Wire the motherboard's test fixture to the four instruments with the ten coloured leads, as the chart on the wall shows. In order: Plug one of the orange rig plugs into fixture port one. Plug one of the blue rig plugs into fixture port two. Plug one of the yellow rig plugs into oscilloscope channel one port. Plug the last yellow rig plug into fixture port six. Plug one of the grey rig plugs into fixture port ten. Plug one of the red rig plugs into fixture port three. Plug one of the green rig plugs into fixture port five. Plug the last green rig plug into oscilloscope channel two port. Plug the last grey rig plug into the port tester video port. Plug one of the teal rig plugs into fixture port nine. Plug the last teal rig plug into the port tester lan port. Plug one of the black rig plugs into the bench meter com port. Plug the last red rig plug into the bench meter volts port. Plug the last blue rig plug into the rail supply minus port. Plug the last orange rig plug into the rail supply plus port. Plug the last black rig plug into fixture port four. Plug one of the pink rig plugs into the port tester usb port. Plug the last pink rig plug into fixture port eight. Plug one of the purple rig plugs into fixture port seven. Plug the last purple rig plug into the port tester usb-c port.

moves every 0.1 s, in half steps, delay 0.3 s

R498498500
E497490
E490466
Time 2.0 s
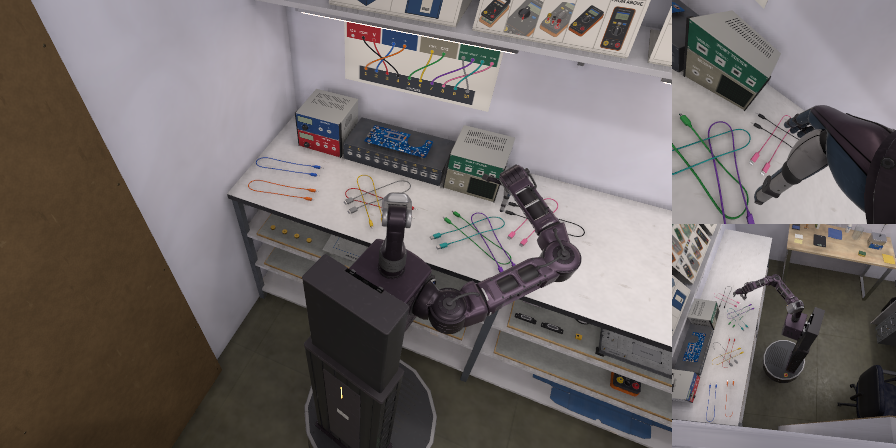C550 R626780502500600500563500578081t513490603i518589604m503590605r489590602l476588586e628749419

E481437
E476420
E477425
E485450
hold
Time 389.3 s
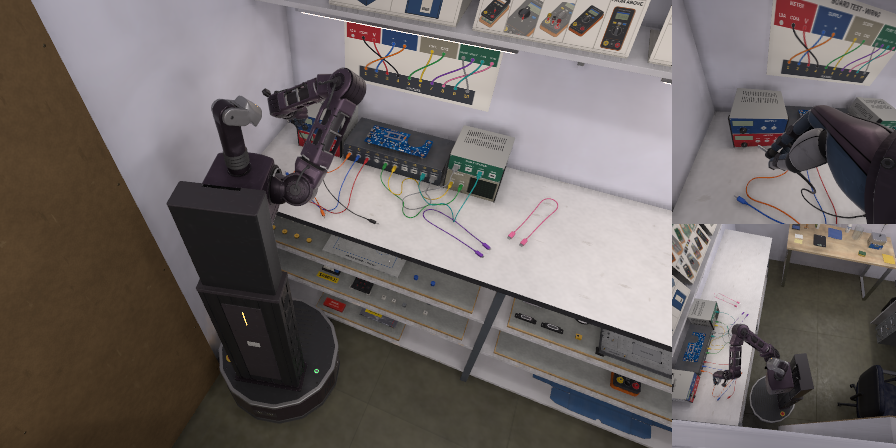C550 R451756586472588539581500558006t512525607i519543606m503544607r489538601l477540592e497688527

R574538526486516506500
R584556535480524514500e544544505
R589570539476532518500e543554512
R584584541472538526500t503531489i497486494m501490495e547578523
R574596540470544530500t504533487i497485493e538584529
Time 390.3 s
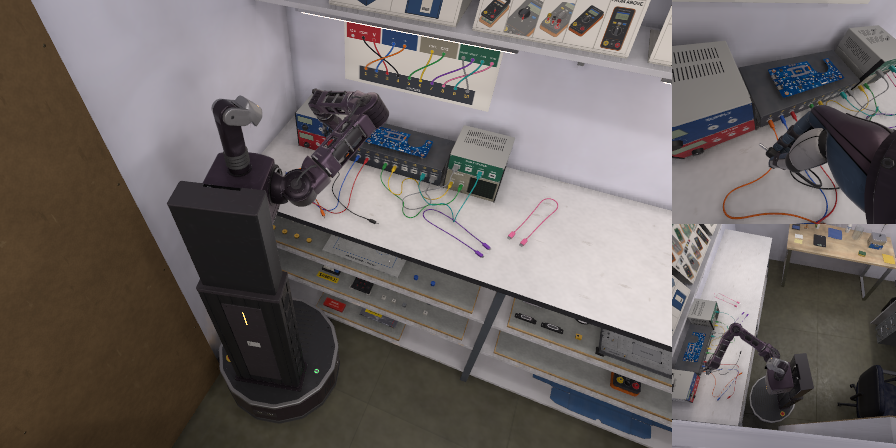C550 R481785599459587526591539515006t512526606i518544606m503544607r490537601l477540592e514712532

R446614516498552544500e486578528
R443598513502542534500
R450580511504532525500
R465556512504516514500
R481538510
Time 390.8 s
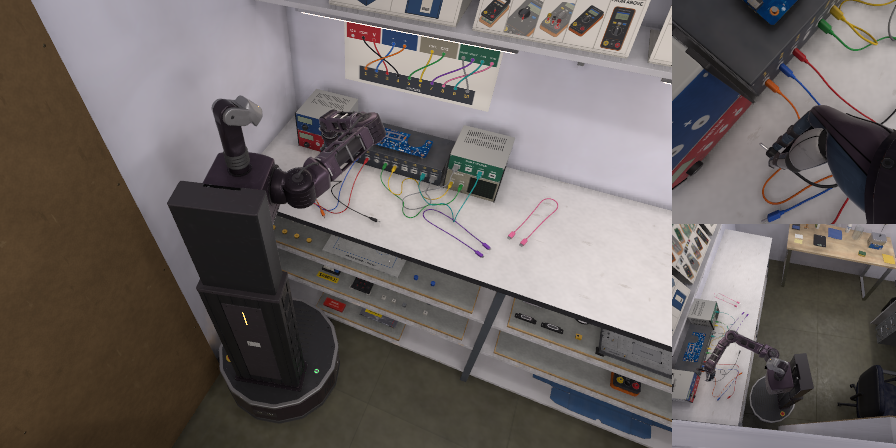C550 R475814606442570543566571473006t513526606i518545606m501544607r490536601l477540592e514735540

R492520506501500501500
Rt502529490i498484494m503491496r500501501
R497498500
Rm503491495
hold
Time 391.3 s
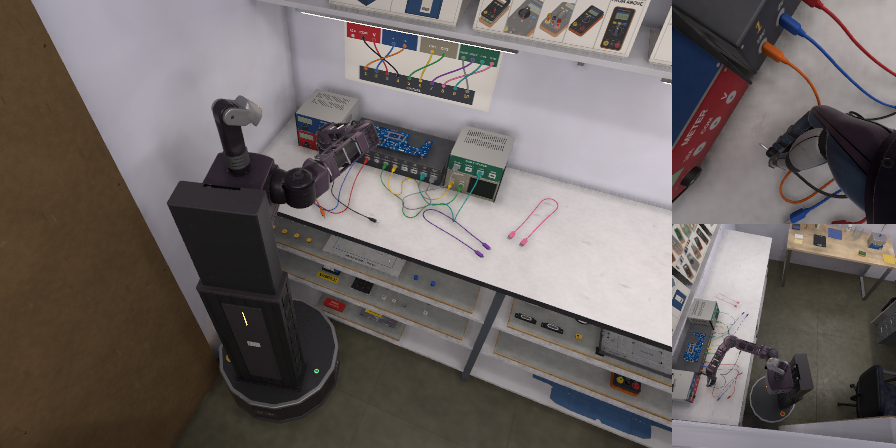C550 R469825609441564550556577468006t513526606i518545606m501544607r490536601l477540592e510745544

hold
hold
R504498514
R510498528
R516498542
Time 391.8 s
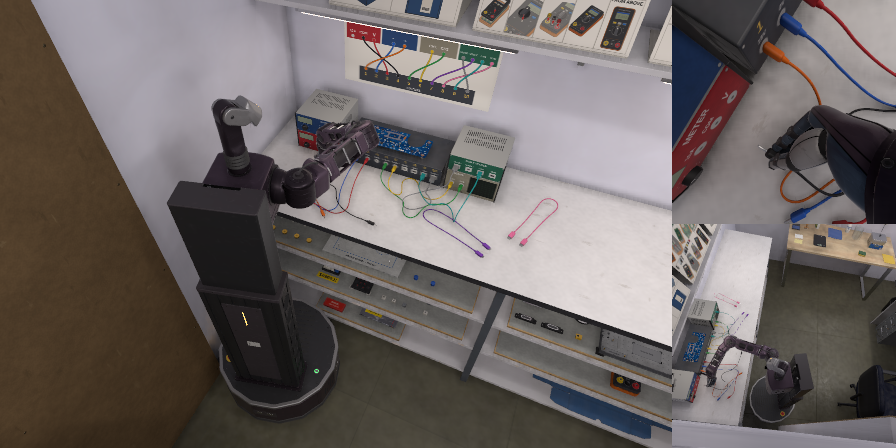C550 R469825609441564550556577468006t512525607i519543606m504544607r490538602l477540592e510745544

R520498547t503531489m500490495r500499499
R519496544t503530489
R513498536t504532488i497485494
R508498524501502499500t504535486i497484493m499489494
R505498515t503532488i497485494m499490495
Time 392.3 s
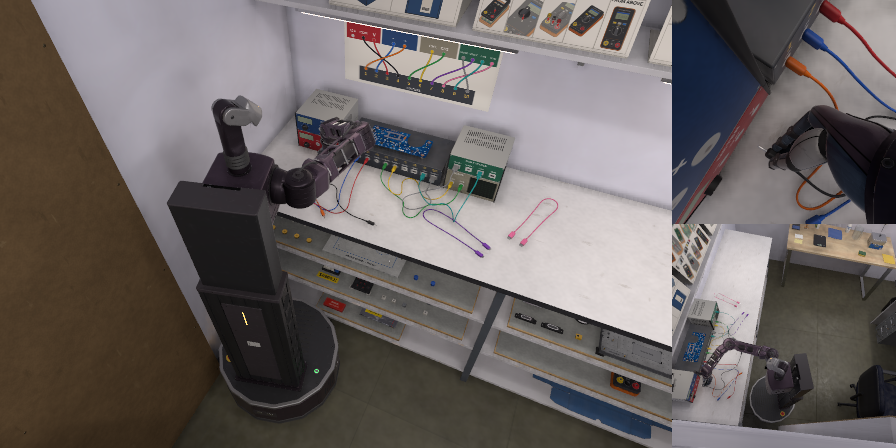C550 R473825617441564550556577468006t512525607i519543606m505544607r490538602l477540592e507748546

R505498510t503530489i496487494
R503498505
R503500505
Rt505533488i496488495
R503500505t507536486i495488494m499489494
